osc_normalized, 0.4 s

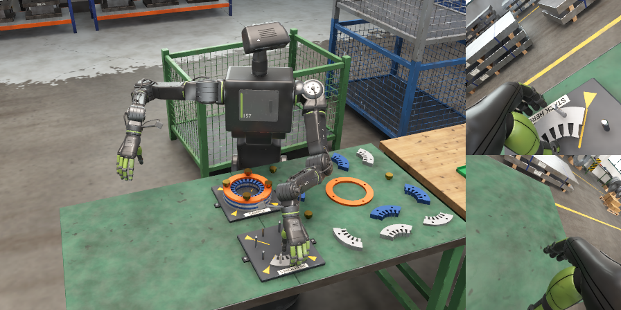R 334 -484 168, 0 1 -100, 99 -17 0, 96, tips 15 -12 123, 21 106 124, 4 106 125, -13 107 122, -28 104 102. L 654 127 48, 4 -8 -100, -92 -39 0, 60, tips 15 -10 125, 21 -83 125, 4 -87 125, -12 -83 121, -28 -86 109. Base. Camera 1873 45 1217, -84 -7 -53, -8 100 -1

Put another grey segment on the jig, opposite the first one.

[0.001, -0.002, -0.001, 0.000, 0.000, 0.000, -1.00, 0.000, 0.000, 0.000, 0.000, 0.000, 0.000, 0.000, 0.000, 0.000, 0.000, 0.000, 0.000, 0.000, 0.000, 0.000, -0.112, 0.225, 0.374, 0.001, -0.002, -0.007, -0.22, 0.000, 0.000, 0.000, 0.000, 0.000, 0.000, 0.000, 0.009, 0.000, 0.000, -0.006, 0.000, 0.000, 0.000, 0.000, 0.000, 0.000, 0.000]
